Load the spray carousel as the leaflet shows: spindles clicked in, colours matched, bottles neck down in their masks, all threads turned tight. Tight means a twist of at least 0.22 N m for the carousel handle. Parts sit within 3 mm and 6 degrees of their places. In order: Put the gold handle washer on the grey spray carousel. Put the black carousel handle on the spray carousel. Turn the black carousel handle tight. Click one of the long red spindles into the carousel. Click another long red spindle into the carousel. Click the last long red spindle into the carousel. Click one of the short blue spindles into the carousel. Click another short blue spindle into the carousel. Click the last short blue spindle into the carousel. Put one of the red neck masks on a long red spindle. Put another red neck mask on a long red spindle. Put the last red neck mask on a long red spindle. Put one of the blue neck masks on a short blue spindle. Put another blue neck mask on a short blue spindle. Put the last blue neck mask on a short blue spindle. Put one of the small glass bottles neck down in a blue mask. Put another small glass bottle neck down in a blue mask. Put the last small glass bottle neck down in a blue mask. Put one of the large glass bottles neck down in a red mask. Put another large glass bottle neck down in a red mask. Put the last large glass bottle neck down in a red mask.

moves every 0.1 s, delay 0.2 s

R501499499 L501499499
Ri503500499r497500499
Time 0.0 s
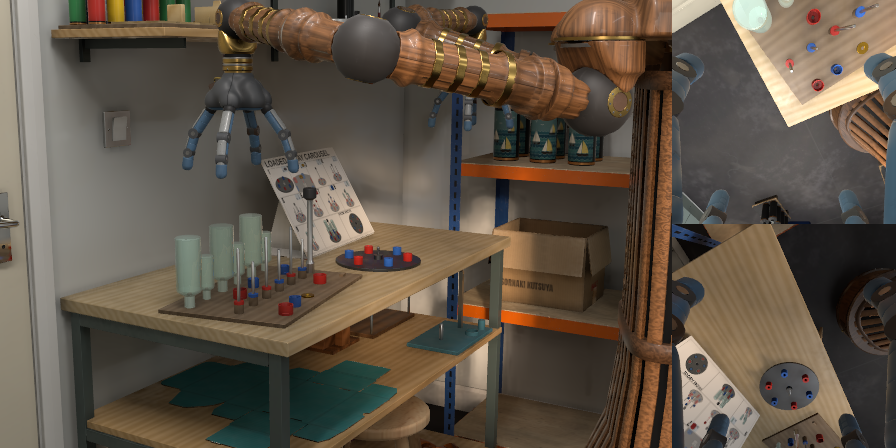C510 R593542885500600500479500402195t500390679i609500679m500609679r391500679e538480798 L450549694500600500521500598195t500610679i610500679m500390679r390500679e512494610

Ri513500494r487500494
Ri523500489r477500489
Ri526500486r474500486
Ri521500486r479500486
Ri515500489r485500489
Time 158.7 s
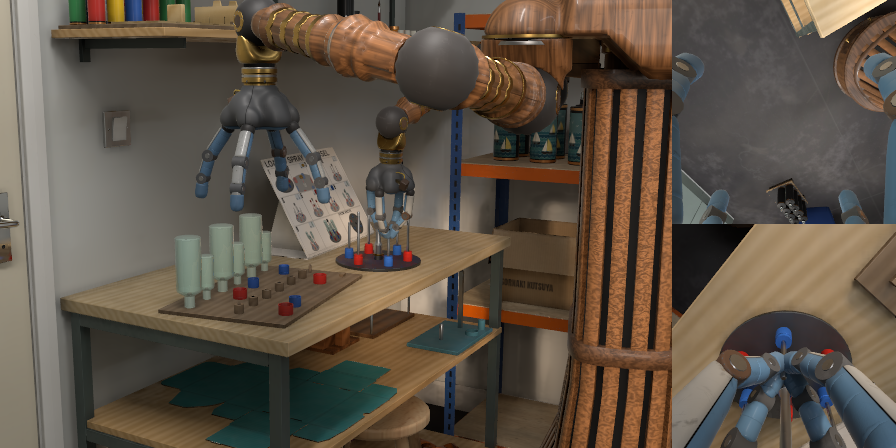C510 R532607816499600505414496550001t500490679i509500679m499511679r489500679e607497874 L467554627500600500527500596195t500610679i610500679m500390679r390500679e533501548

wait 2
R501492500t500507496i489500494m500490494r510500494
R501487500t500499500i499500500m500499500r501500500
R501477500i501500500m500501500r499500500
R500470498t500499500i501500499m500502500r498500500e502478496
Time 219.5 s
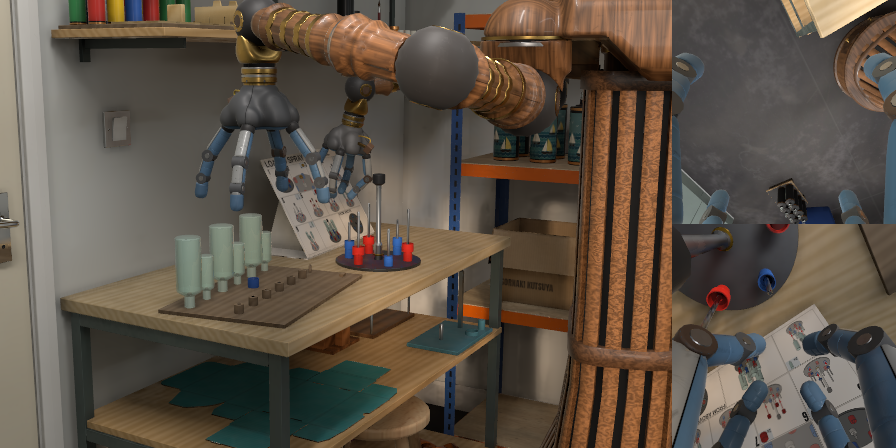C510 R496587847479598506406478526058t500461679i539500679m500539679r462500679e609497874 L467554627500600500527500596195t500610679i610500679m500390679r390500679e533501548

R486512452501497501500e462507496
R487513452501497501500e462508495
R486513452501497501500e459510493
R486513451501497501500e457510491
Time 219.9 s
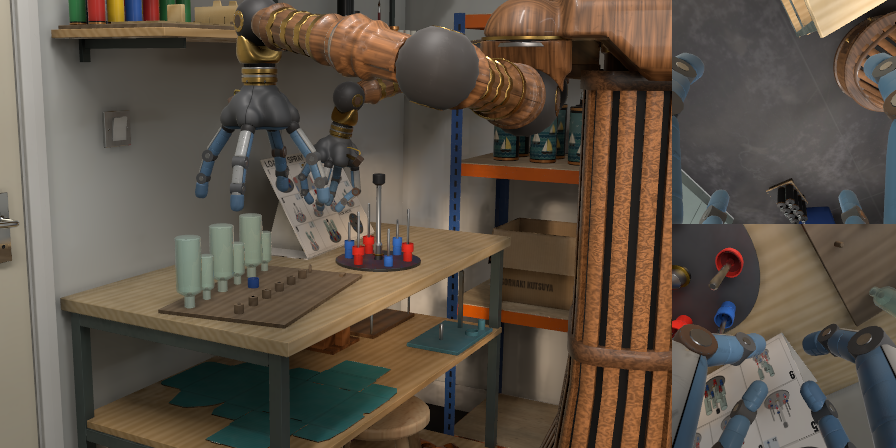C510 R489592826478597508405476522058t500461679i539500679m500539679r462500679e592499872 L467554627500600500527500596195t500610679i610500679m500390679r390500679e533501548

R486513451501496501500e454511487
R487513452502496501500e454512485
R487513452502497501500e454513483
R486513452501497502500e456513481
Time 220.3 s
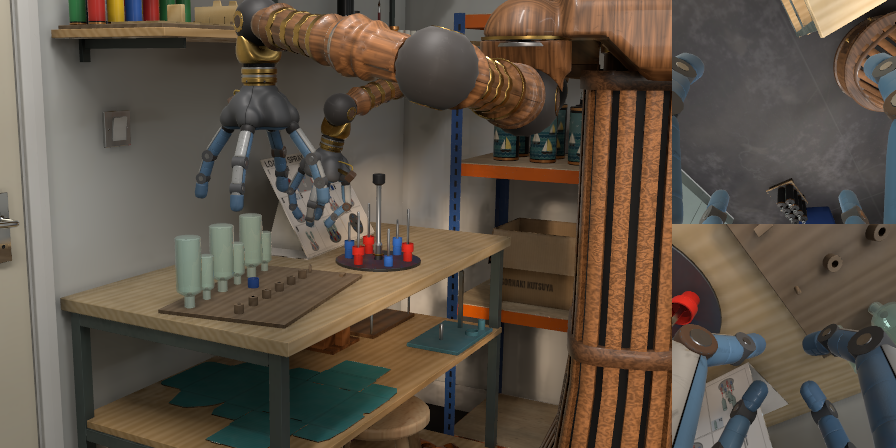C510 R483598805476597509405475516058t500461679i539500679m500539679r462500679e573503867 L467554627500600500527500596195t500610679i610500679m500390679r390500679e533501548

R486513452501497502500e455513478
R486513452501497501500e455514475
R486513452501497501500e455514471
R487514453501496501500e459516471
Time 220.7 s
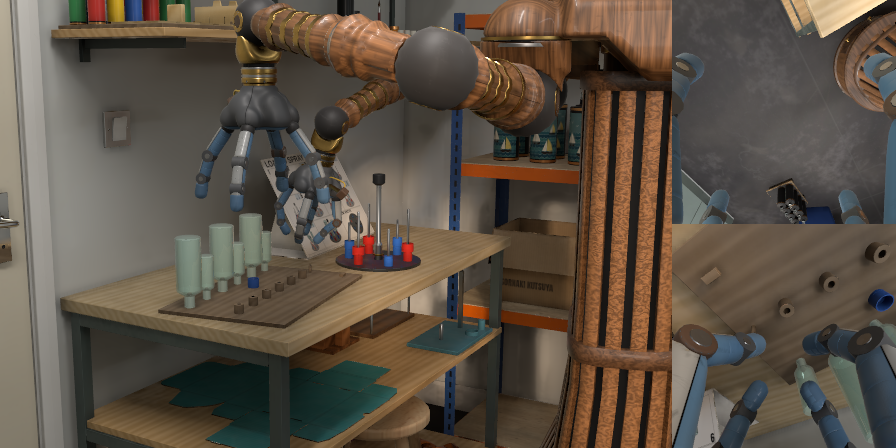C510 R476604783474596510404473512058t500461679i539500679m500539679r462500679e553508857 L467553627500600500527500596195t500610679i610500679m500390679r390500679e533501548

R484511455e461513469
R482512459500498501500e464514468
R476511470501499500500e469513470 Le496502502
R470509482500500498500e474509473
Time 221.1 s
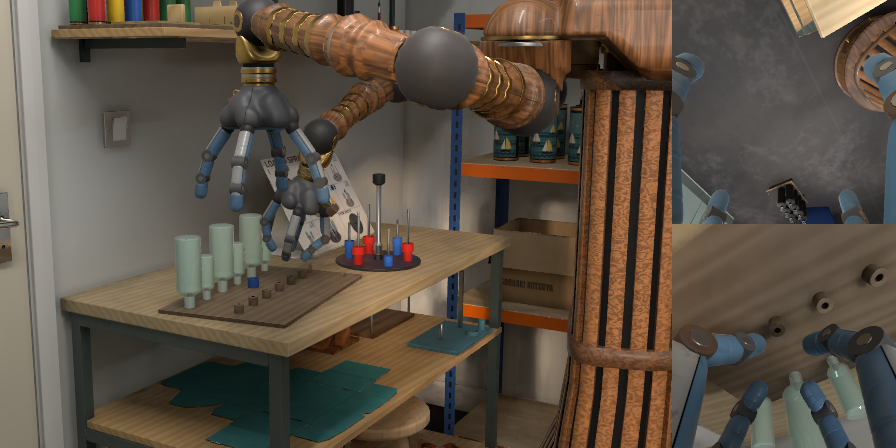C510 R468611763473596511404472507058t500461679i539500679m500539679r462500679e536514844 L467554626500600500527500596195t500610679i610500679m500390679r390500679e533501548

R467507493499501497500
R468505501499501497500
R476501504500501499500
R485500503500501500500
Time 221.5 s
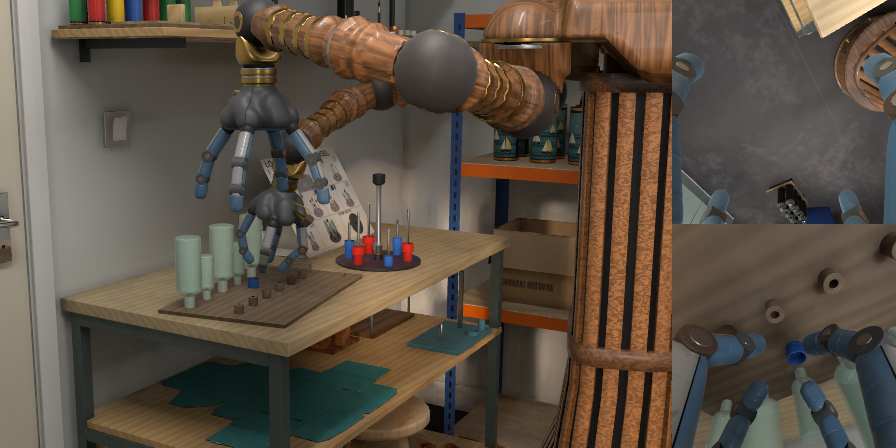C510 R454614758478597511403477508058t500461679i539500679m500539679r462500679e527518834 L467554627500600500527500596195t500610679i610500679m500390679r390500679e533502548

R494499502
R499499501
hold
R501500501500500500500
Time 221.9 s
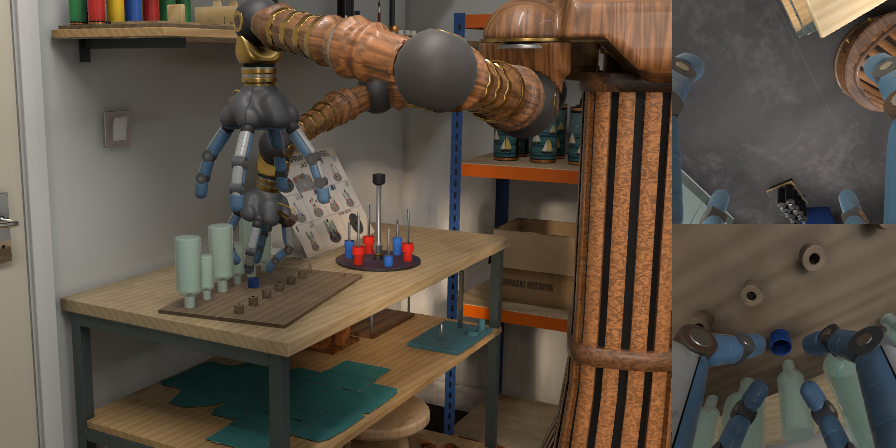C510 R450614759479597511403478509058t500461679i539500679m500539679r462500679e526519832 L467554627500600500527500596195t500610679i610500679m500390679r390500679e533502548

hold
Rt500503500i497500500m500496500r502500500
R502502500t500505500i495500500m500494500r505500500
R502506500t500505500i495500500
R501510501t500505500i495500500m500494500r505500500e498505497
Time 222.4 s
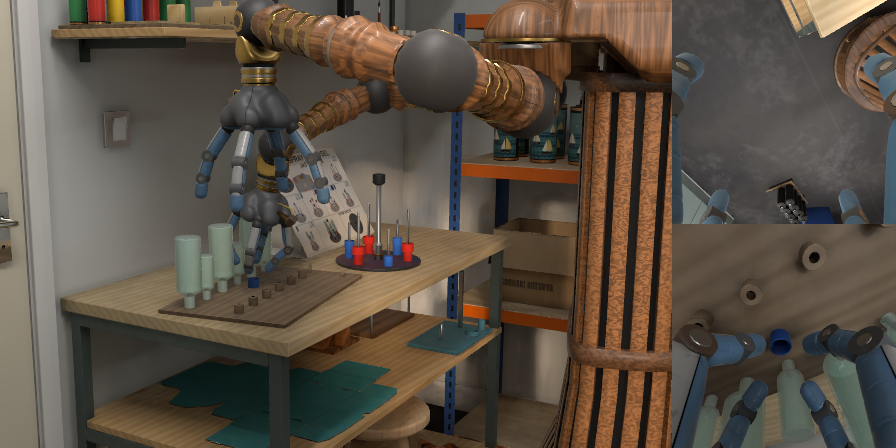C510 R450615759479597511403478509055t500463679i538500679m500538679r463500679e526519832 L467554627500600500527500596195t500610679i610500679m500390679r390500679e533502548

R501514501t500505500i495500500m500494500r505500500e498507497
R501515500t500505500i495500500m500494500r505500500e497509495
R501515500t500505500i495500500m500494499r505500500
R501510501t500505500i495500500m500494499r505500500
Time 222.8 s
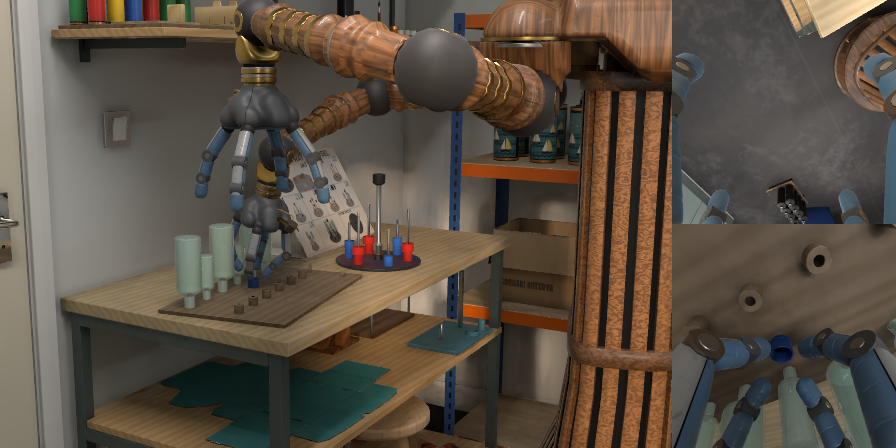C510 R450620759479597511403478509041t500470679i532500679m500530679r469500679e525522831 L467554627500600500527500596195t500610679i610500679m500390679r390500679e533501548

R502507501t500505500i495500500m500494500r505500500
R501501501t500505500i494500500m500495500r505500500
Rt500505500i494500500m500495500r505500500
Rt500505500i494500500m500494500r505500500
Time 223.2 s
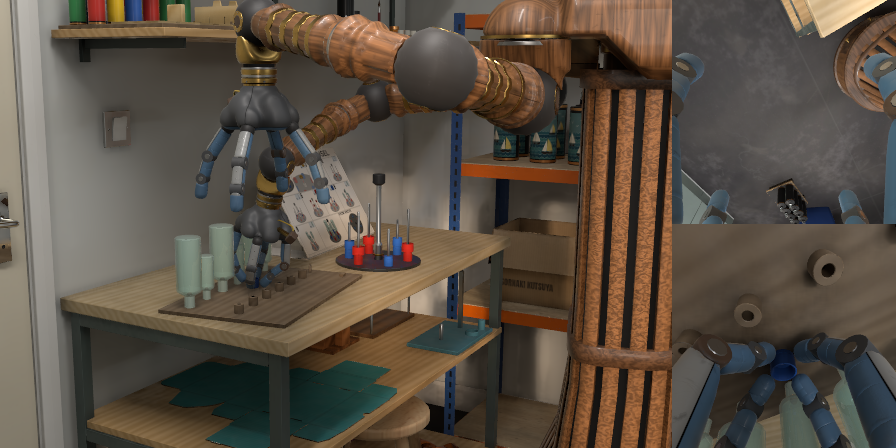C510 R450624759479597511403478509028t500476679i526500679m500524679r474500679e525524831 L467554627500600500527500596195t500610679i610500679m500390679r390500679e533501548

Rt500500499i494500500m500499500r506500500
Rt500502499i498500499m500497498r502500499
Rt500506497i493500496m500491495r507500496
Rt500510496i488500493m500486493r512501493
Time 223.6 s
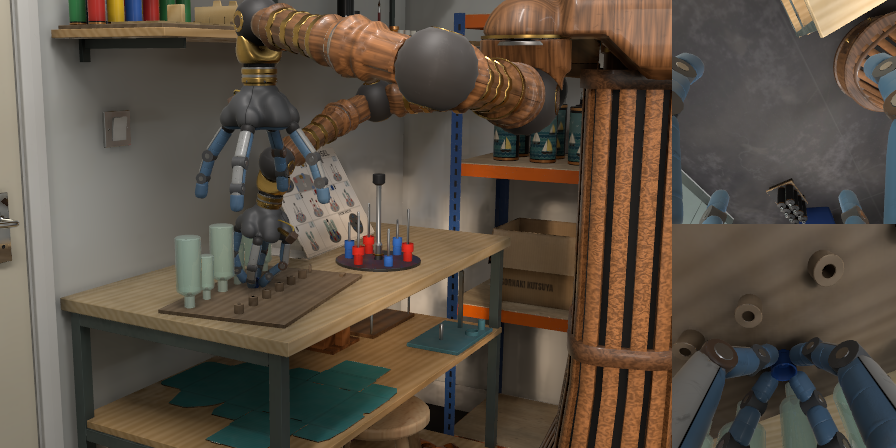C510 R450624759479597511403478509024t500478679i521500680m500522680r478500680e525524831 L467554627500600500527500596195t500610679i610500679m500390679r390500679e533501548

R501500501t500512494i484500491m500483491r516501491
hold
hold
R501496501m499484492r514500493
